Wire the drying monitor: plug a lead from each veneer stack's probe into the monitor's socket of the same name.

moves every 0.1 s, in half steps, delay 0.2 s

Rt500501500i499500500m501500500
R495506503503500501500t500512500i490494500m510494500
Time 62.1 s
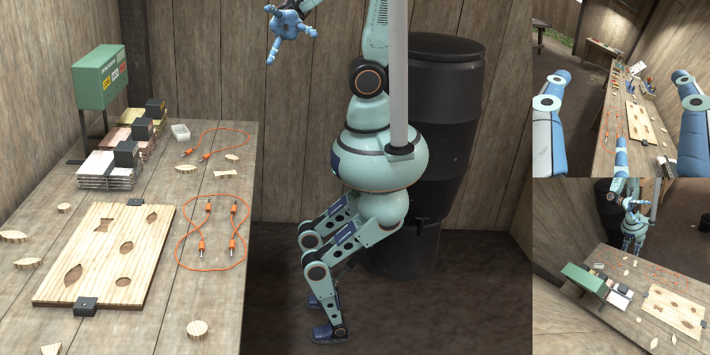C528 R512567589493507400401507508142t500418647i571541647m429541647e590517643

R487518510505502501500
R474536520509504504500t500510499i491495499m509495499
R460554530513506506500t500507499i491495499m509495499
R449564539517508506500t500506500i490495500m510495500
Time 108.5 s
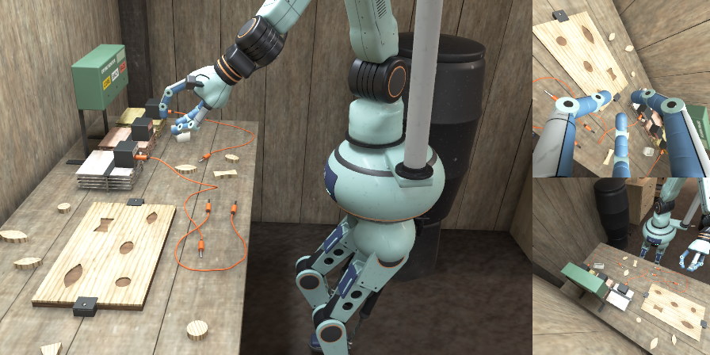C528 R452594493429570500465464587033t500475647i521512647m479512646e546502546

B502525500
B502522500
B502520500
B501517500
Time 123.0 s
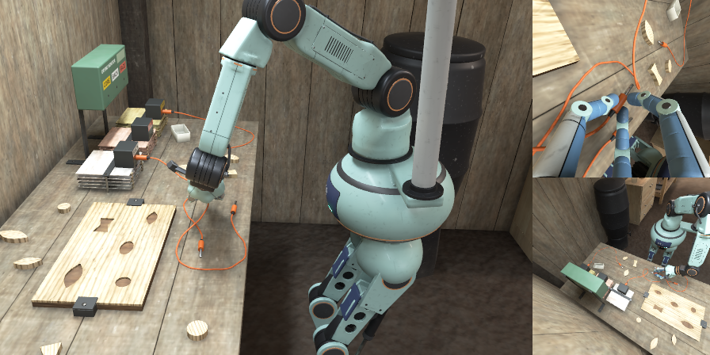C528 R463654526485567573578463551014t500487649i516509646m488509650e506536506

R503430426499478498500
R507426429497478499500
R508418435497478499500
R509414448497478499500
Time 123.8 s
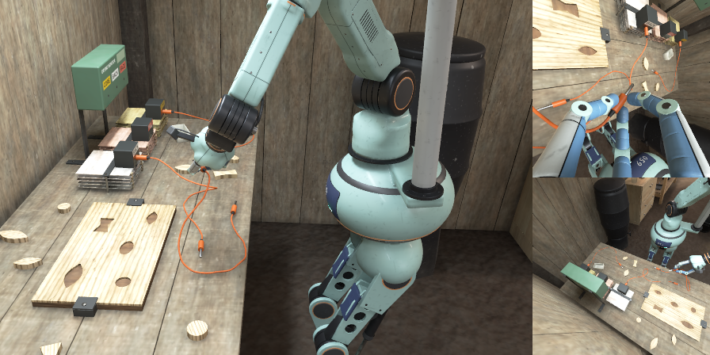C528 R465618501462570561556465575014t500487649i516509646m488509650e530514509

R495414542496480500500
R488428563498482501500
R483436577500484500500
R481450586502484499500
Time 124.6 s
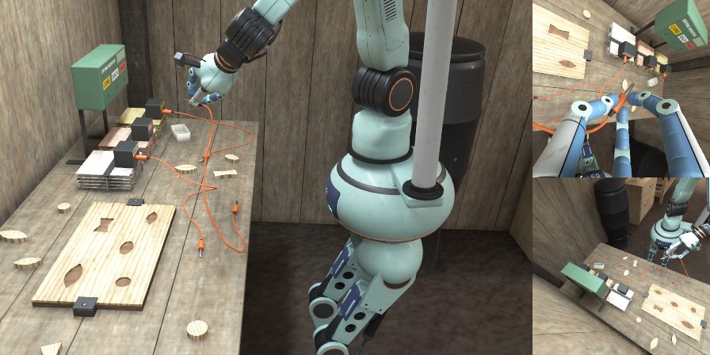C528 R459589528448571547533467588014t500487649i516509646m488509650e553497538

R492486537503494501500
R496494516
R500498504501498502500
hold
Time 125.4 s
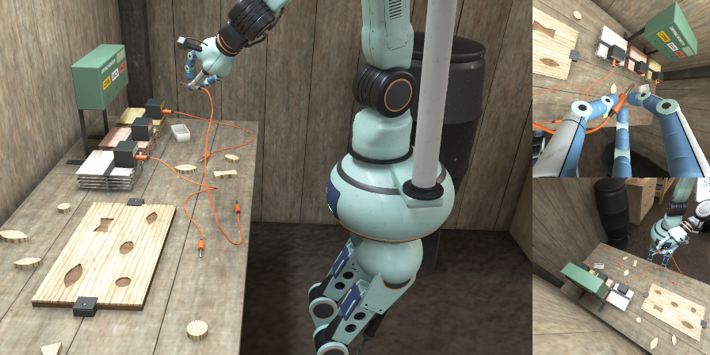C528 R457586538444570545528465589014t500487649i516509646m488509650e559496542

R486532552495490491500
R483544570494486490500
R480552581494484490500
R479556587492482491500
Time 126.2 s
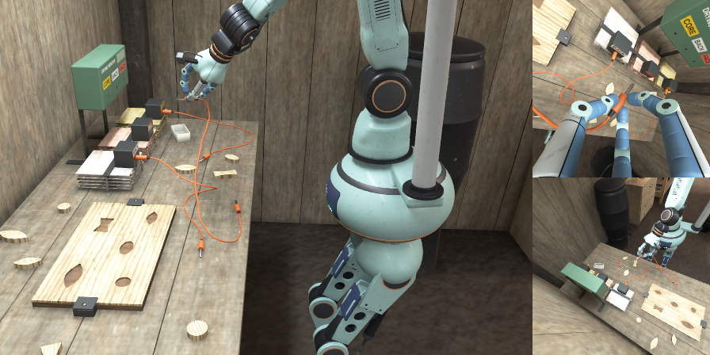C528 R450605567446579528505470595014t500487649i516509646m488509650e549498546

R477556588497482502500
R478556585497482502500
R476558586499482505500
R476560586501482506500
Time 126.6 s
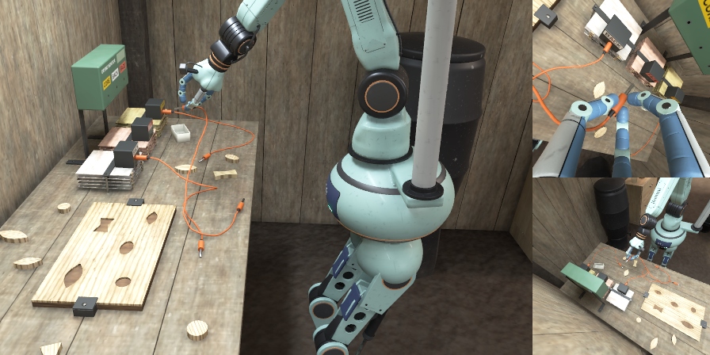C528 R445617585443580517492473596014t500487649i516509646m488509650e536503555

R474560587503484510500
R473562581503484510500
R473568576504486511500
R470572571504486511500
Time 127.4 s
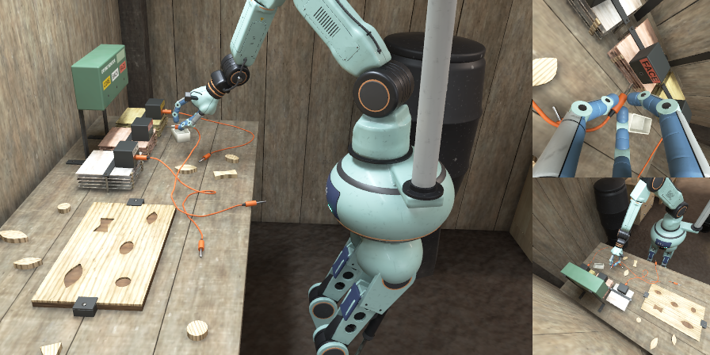C528 R433647617430571506474466590014t500487649i516509646m488509650e512529584

R492516507
hold
hold
R500500500
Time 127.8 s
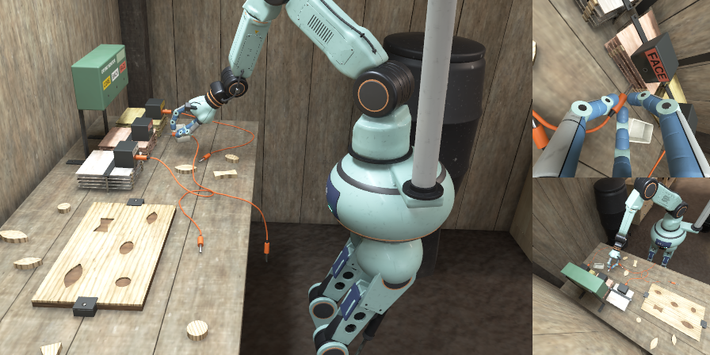C528 R430652620427569505473464589014t500487649i516509646m488509650e510534587

hold
hold
hold
hold
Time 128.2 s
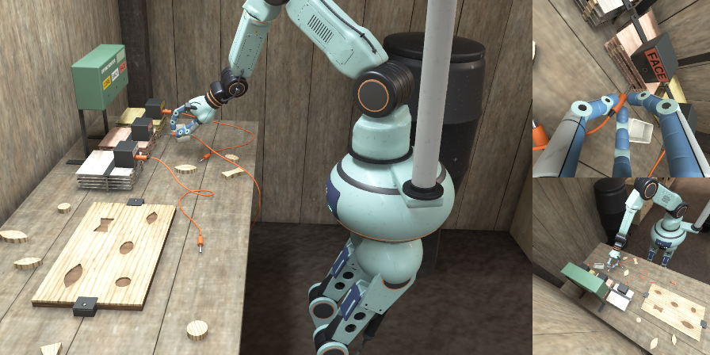C528 R431652620428569506473464589014t500487649i516509646m488509650e510534587

hold
hold
hold
hold
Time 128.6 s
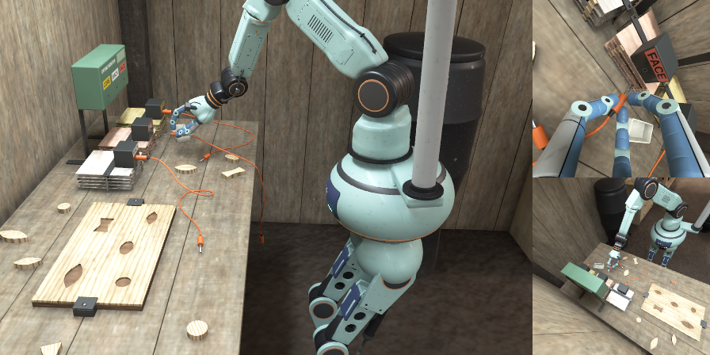C528 R430652620428569506473464589014t500487649i516509646m488509650e510534587

hold
hold
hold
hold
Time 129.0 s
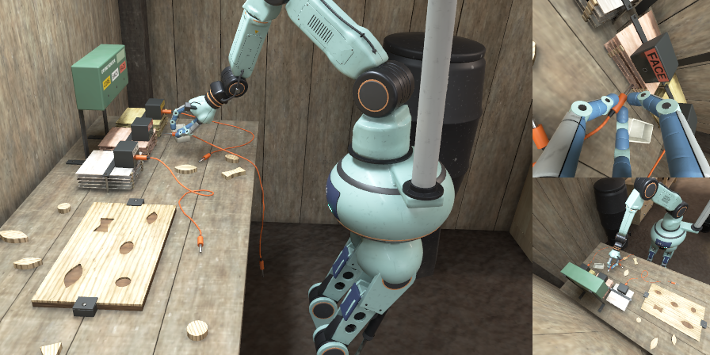C528 R430652620428569506473464589014t500487649i516509646m488509650e510534587

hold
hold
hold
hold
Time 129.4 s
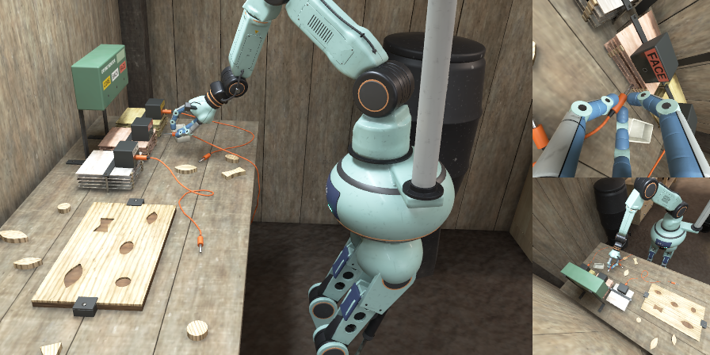C528 R431652620428569506473464589014t500487649i516509646m488509650e510534587

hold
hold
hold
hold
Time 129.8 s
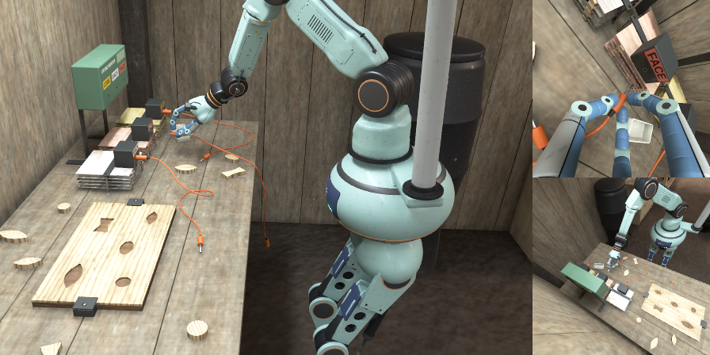C528 R430652620428569506473464589014t500487649i516509646m488509650e510534587

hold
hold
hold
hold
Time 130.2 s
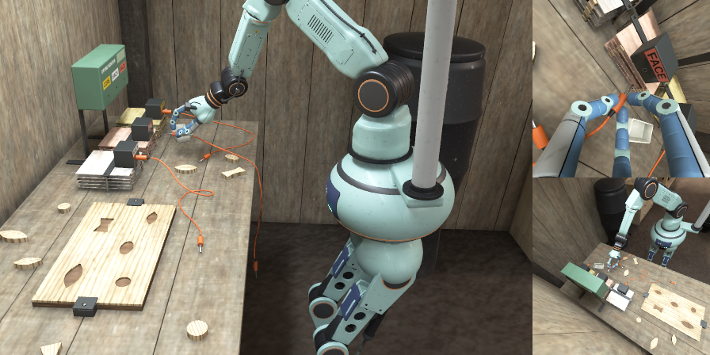C528 R430652620428569506473464589014t500487649i516509646m488509650e510534587

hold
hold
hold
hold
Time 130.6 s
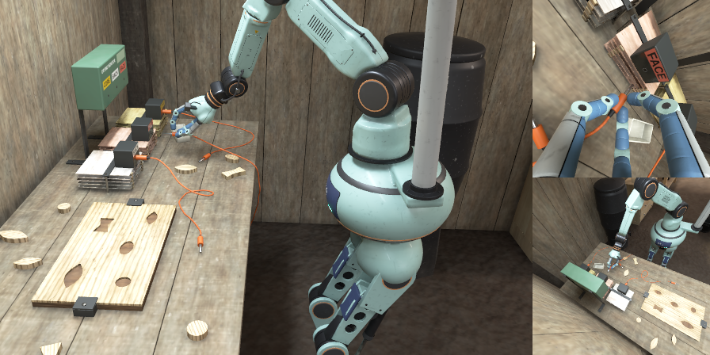C528 R431652620428569506473464589014t500487649i516509646m488509650e510534587

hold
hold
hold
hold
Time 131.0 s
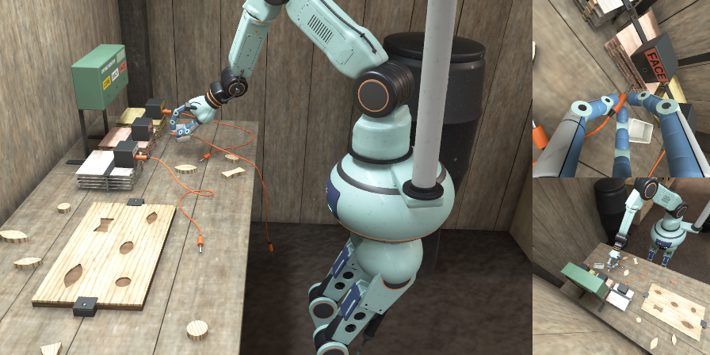C528 R430652620428569506473464589014t500487649i516509646m488509650e510534587

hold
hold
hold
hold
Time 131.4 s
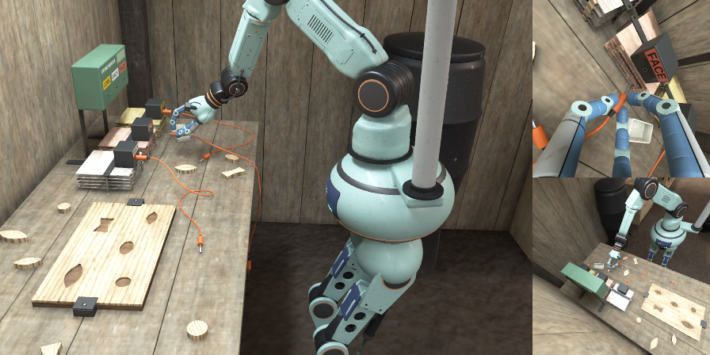C528 R430652620428569506473464589014t500487649i516509646m488509650e510534587

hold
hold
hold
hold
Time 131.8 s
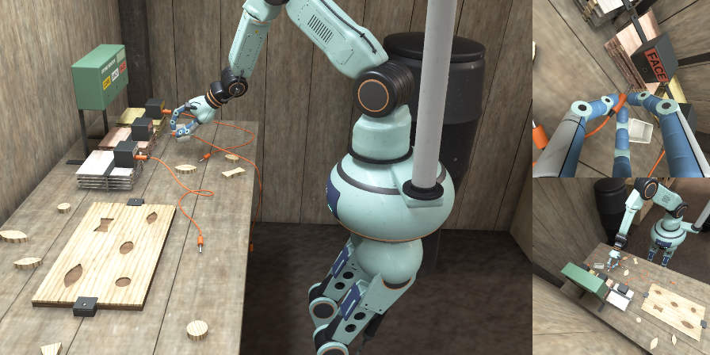C528 R431652620428569506473464589014t500487649i516509646m488509650e510534587

R493500500
R484498500501500502500
R475498501
R466498501501498502500
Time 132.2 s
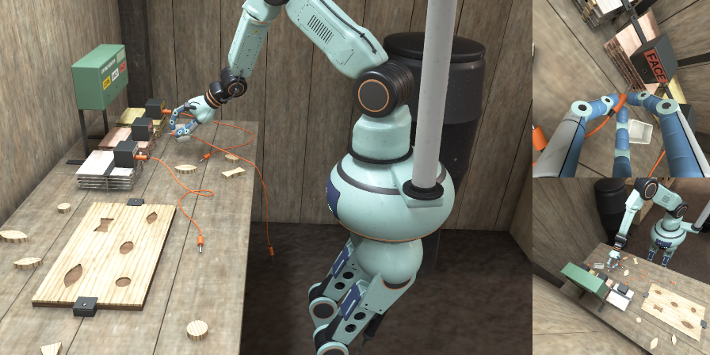C528 R429652620427569506473464589014t500487649i516509646m488509650e509534587

R463498501499498503500
R467498499499500503500
R472498500
R478498501501500502500
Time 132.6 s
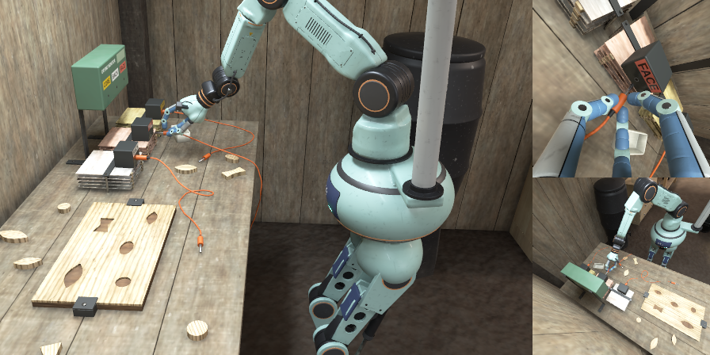C528 R422651620426567505473463589014t500487649i516509646m488509650e507537586

R484500500
R489500502
R496504500
R497506499
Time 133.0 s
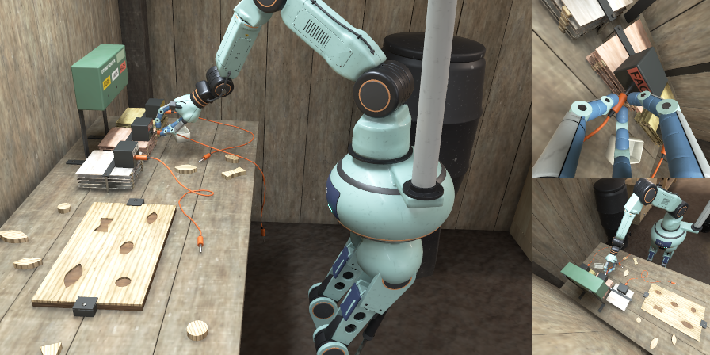C528 R418651620426567505473463589014t500487649i516509646m488509650e505539586

hold
hold
hold
hold
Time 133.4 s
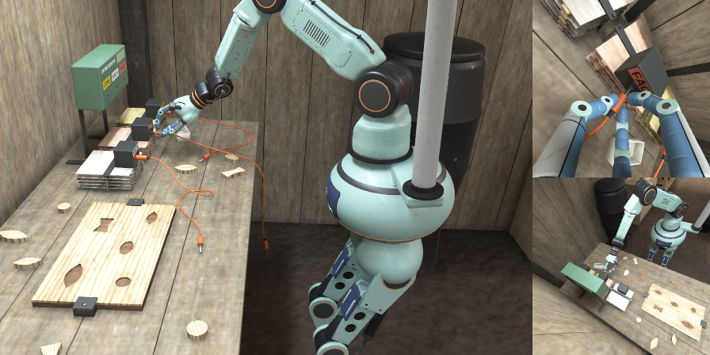C528 R418651620426567505473463589014t500487649i516509646m488509650e505539586

hold
hold
hold
hold
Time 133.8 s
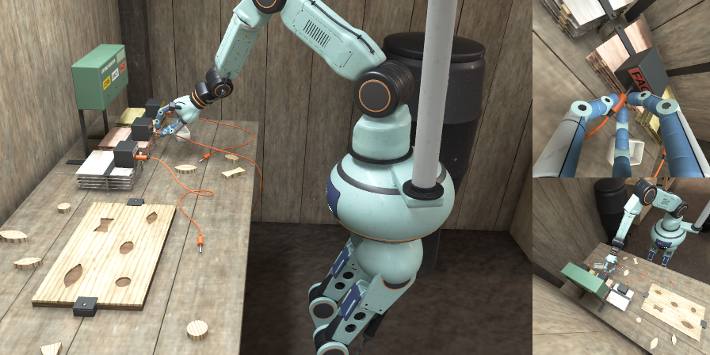C528 R418651620426567505473463589014t500487649i516509646m488509650e505539586

hold
hold
hold
hold
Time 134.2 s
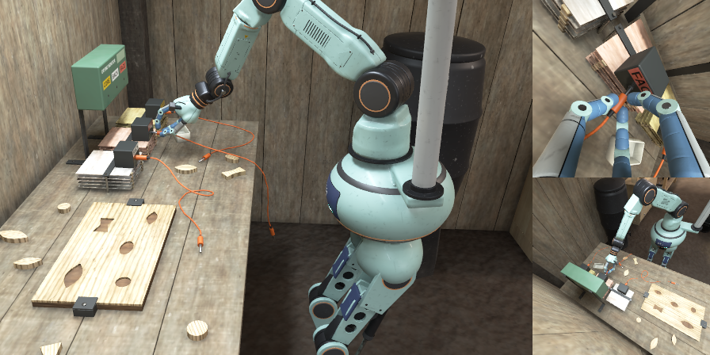C528 R418651620426567505473463589014t500487649i516509646m488509650e505539586

hold
hold
R497502502i496498500m506494497
R497506502
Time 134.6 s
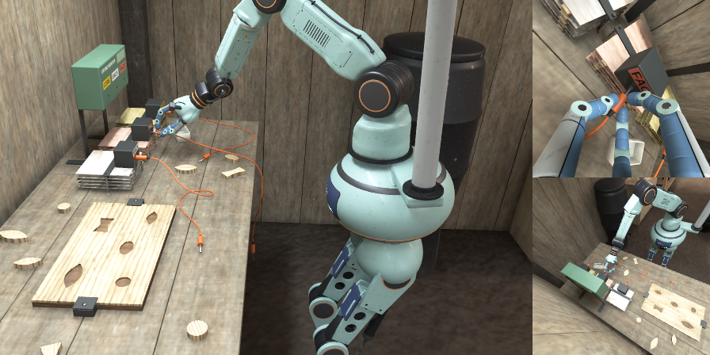C528 R418651620426567505473463589014t500487649i516509646m488509650e505539586

R497506502i496498500
R496506500i496497500
R496508500i496497500
Ri496497500
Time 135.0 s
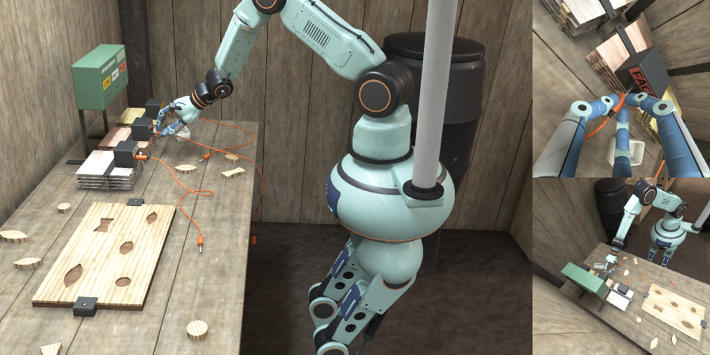C528 R418652620426567505473463589011t500487648i512507647m489509650e505540586

Ri495498500
Rt500506497i496498498m509491495
Rt500507497i496498497m510491494
hold
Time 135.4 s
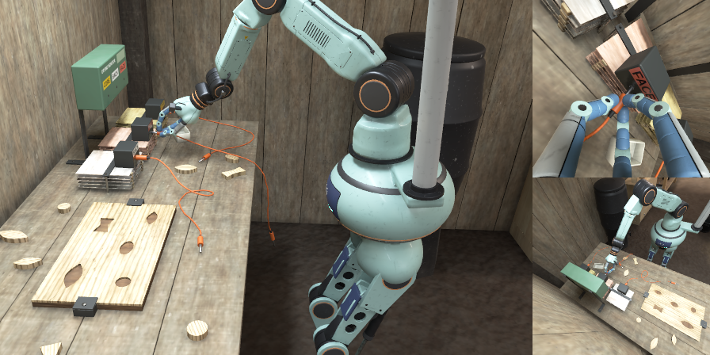C528 R418652620425566505473463589009t500488648i509505648m489510650e505540586

hold
Rm509491495
hold
Rt500499500i500500501m499501500
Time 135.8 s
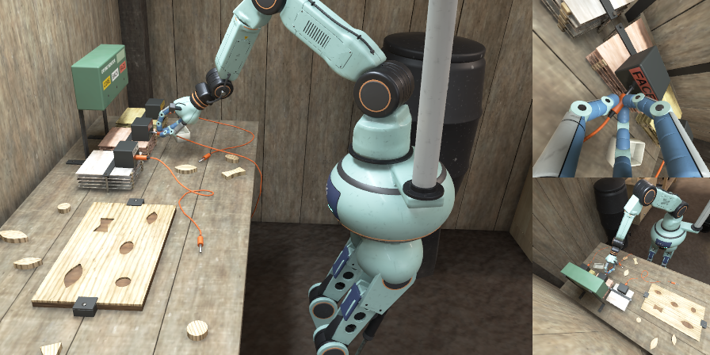C528 R418652620425566505473463589009t500488648i510505646m490510649e505540586

Ri500500501
Rt500499500
Rt500499500m498500500
Rt500499500i499500499m498499500
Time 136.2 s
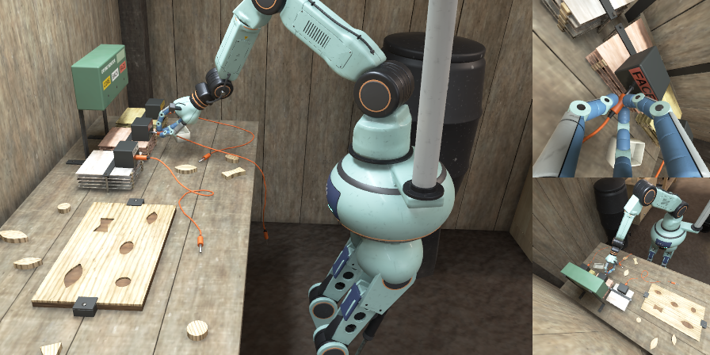C528 R418652620425566505473463589011t500486648i510505647m489511650e505540586

Rt500499500i499500499
R498506501
hold
Rt500499500m501500500
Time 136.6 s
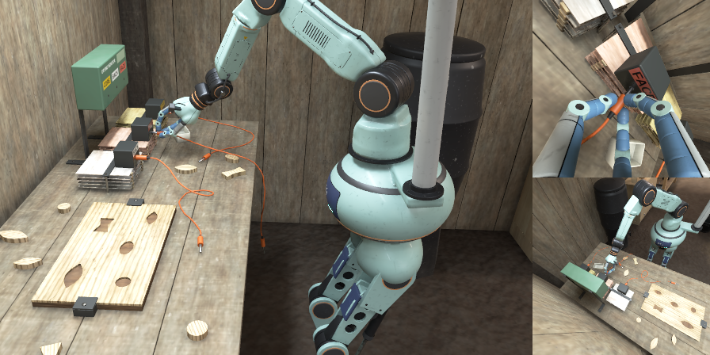C528 R417652620425566505473463589014t500485648i511506647m487511650e505540587

hold
Rt500499500
Rt500499500i499500500m501500500
Rt500499500
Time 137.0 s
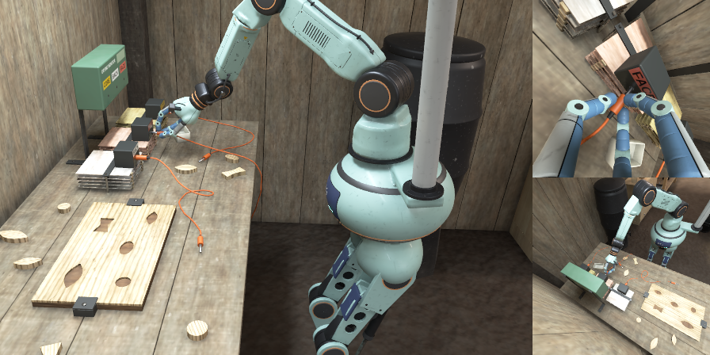C528 R417652620425566505473462589014t500484648i511506647m488511650e505540587

Rt500499500
Rt500498500
hold
R502502499t500496499i499500500
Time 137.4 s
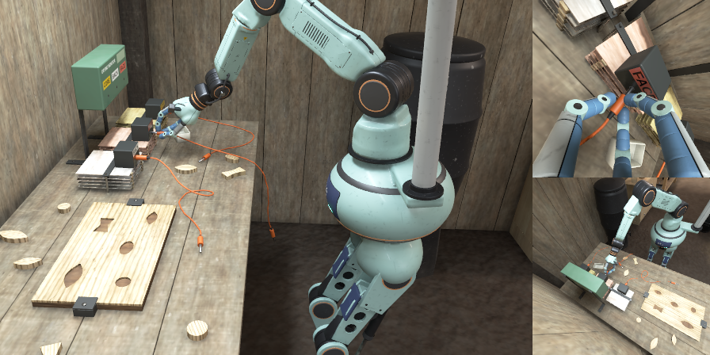C528 R417653620425566505473463589015t500482648i512506647m488511650e504541587

R509504499
R516504500
R519502501
R521502500
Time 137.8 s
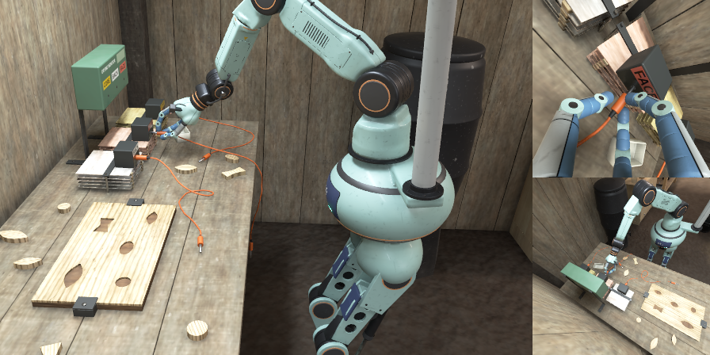C528 R419653620426567505473463589021t500479648i516508649m488511650e505540587

hold
hold
hold
hold
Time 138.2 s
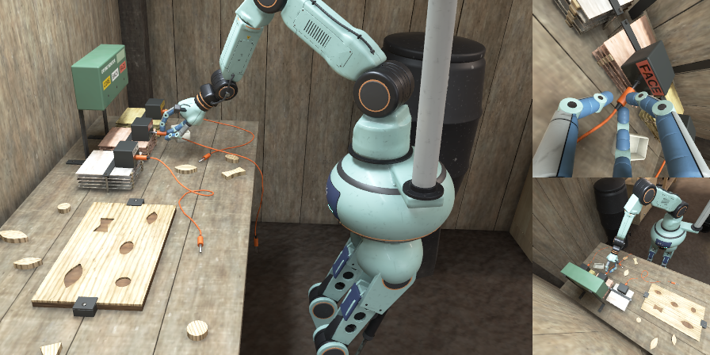C528 R421653620425566505473463589020t500478647i514508648m488511650e506539587

hold
hold
Rt500510500i500500498m505493497
hold
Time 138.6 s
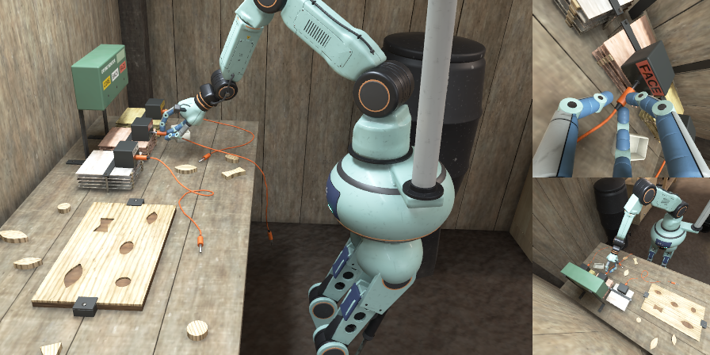C528 R421653620426566505473463589020t500478647i514508648m488511650e506539587

Rt500511499i502501498
Rt500507499i500501498m506493496
R500500500t500511497i499500498m508491494
Rt500514496i498499500m509490493
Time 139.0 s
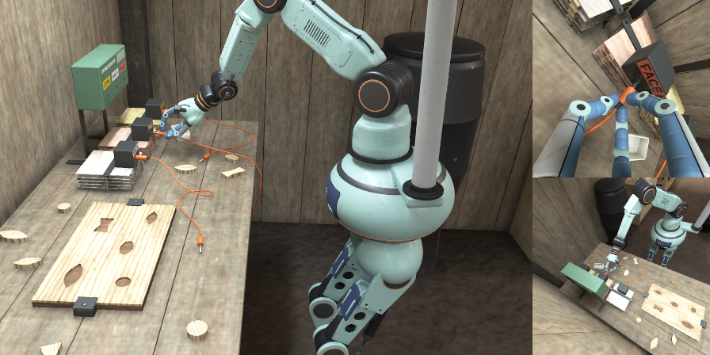C528 R422653620426567505473463589011t500488648i515508646m491506648e506539587

Rt500516493m510489492
Rt500517492i498498502m510487492
Rt500517489i496497501
hold
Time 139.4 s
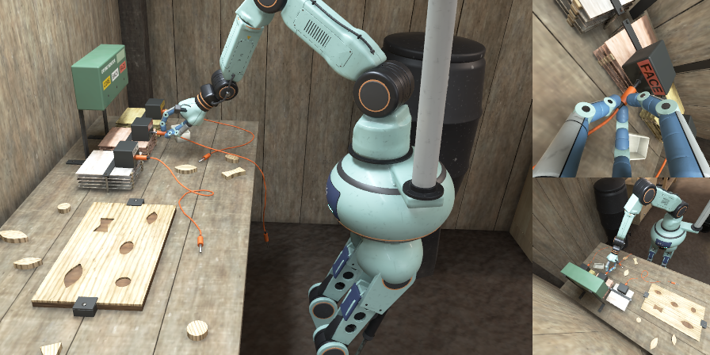C528 R422653620426567505473463589008t500491648i515509647m492507647e506539587

hold
Rt500500499i496497497m502496499
Rt500499499
Ri496496496
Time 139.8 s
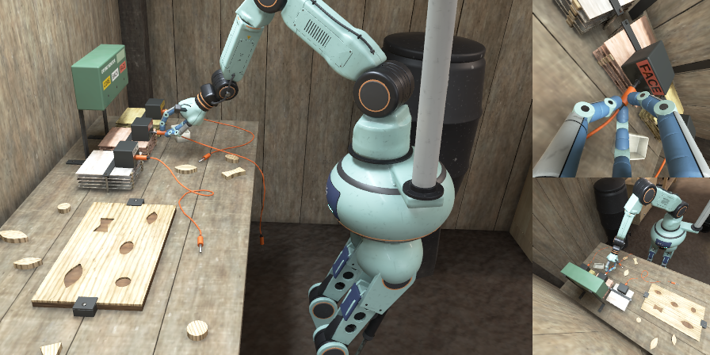C528 R422653620425566505473463589009t500492647i515509648m491507648e506539587

Rt500503498i495496496
Rt500507497i494496496m502497498
Rt500509496i494497497
hold
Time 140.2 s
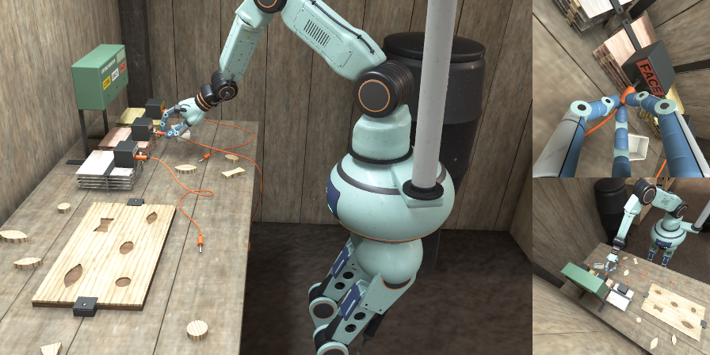C528 R422653620426567505473463589009t500489647i513507645m490506648e506539587

hold
Rt500502500i501501502
Rt500503500i500500502
Rt500504500i499499502m502496498
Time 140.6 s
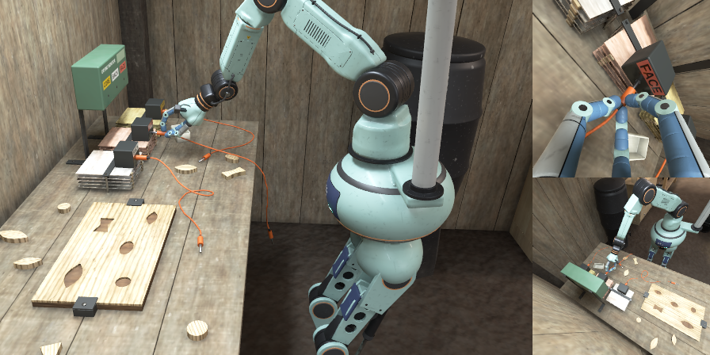C528 R422653620426567505473463589008t500491647i513507645m489507648e506539587

Rt500506499i500500503
R494498501t500508497i499499501
R489494502t500508496
R484494500t500509494i497498497
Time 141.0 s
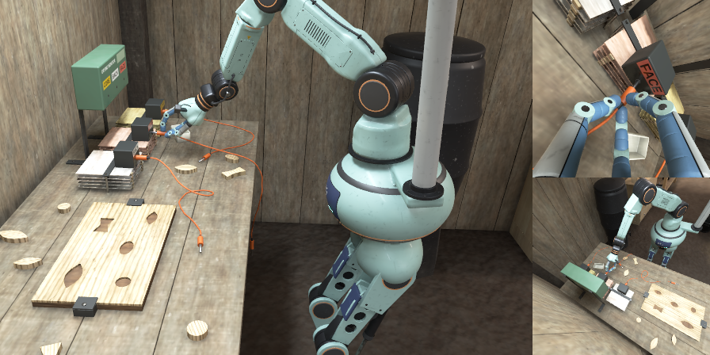C528 R422653620426567505473463589009t500491648i514508649m489507648e506539587

R479498500t500508493i497498496
R475500501t500508493i500499496m502496499
R476502502
R474500503t500499503i501500502
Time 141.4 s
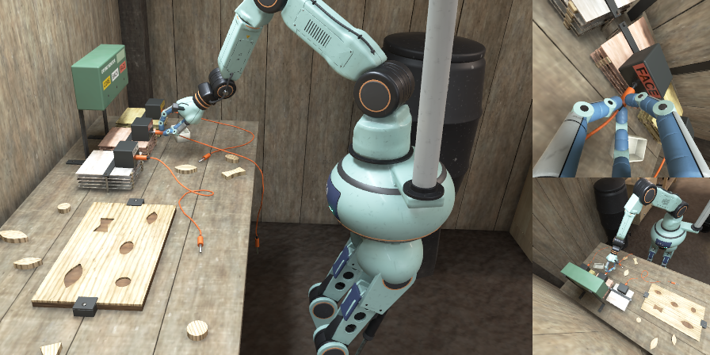C528 R420652620426567505473463589008t500493645i512507646m488507648e505539587

R470500504t500498505i502501504
R465500504t500500505i501500502m503497498
R466504501t500504502i499500500m504498498
Rt500510498
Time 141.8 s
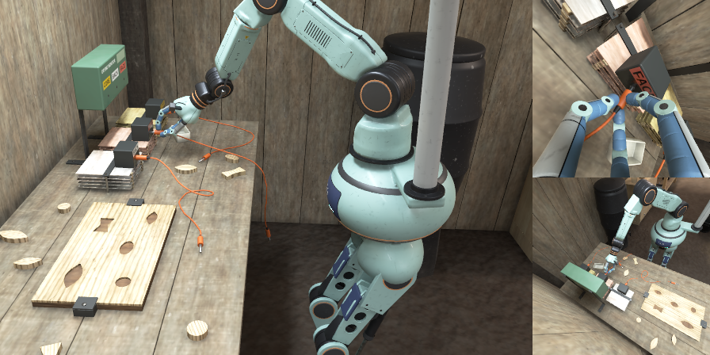C528 R416652620426567505473463589015t500486650i515508648m484505649e504541586

Rt500514493i498499499m503497499
R505500501t500505494i500499499
R510498501t500500495i499498499
R515496503t500499494i498496498m503496498
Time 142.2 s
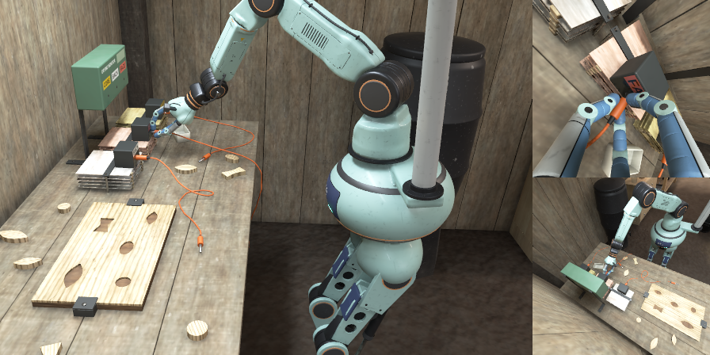C528 R414653620426567505473463589013t500489650i514509647m485506649e503542586

R517498502t500505491i496495497
R512498500t500511491i495496497m502497499
Rt500517493i494497498
Rt500519495i493498498
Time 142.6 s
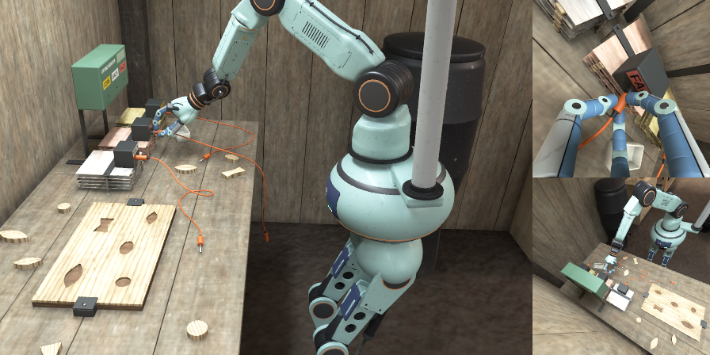C528 R416652620425566505473463589014t500487644i514507646m485505649e504541586

Ri500501501
Rm504495498
Ri500499500m506494497
Ri499497500
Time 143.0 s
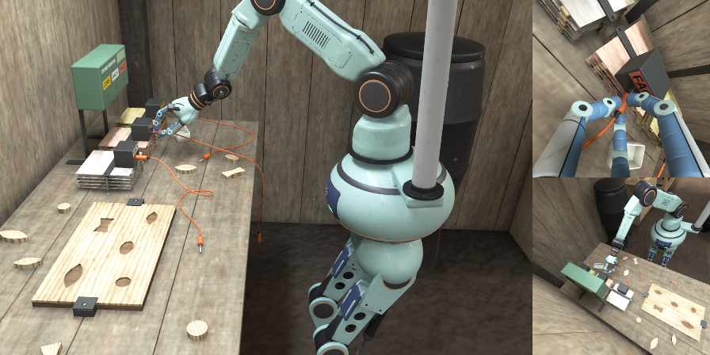C528 R417652619426567505473463589012t500492646i514509647m483507651e504540586

Rt500513493i498496499
Ri498495498m506494497
Ri497495497
hold
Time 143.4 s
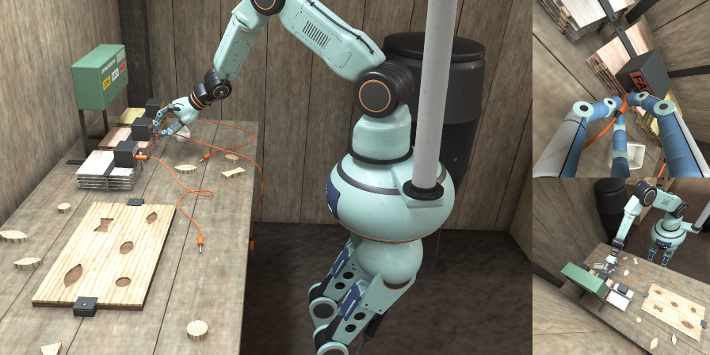C528 R417652619426567505473463589012t500492646i514508647m483507651e504540586

hold
hold
hold
hold
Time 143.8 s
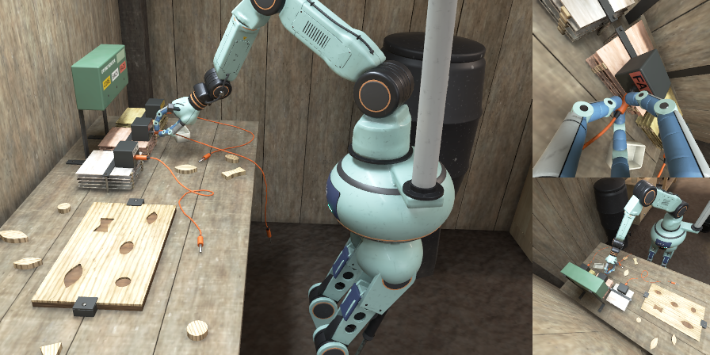C528 R417652619426567505473463589012t500492646i514506646m483506651e504540586

hold
hold
hold
hold
